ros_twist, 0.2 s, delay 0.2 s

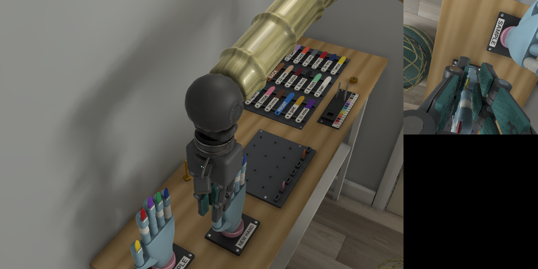R 452 452 179, -1 2 -100, 97 23 -1, 16. Camera 107 793 791, 55 -50 -67, -70 -72 -3

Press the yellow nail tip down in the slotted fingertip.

twist: {linear: {x: -0.004, y: -0.003, z: -0.020}, angular: {x: 0.00, y: 0.00, z: 0.00}}
gripper: {position: 0.016}
